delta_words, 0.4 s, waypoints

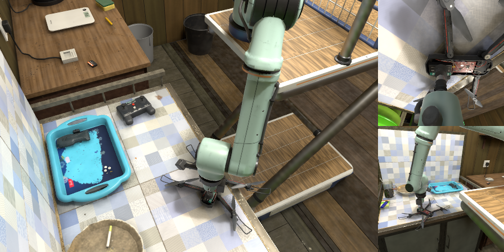R 60 806 457, 0 100 0, 21 0 98, 0. Camera 1533, 0 74 67, 100 0 0

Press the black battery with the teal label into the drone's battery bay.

R left 1 down 18
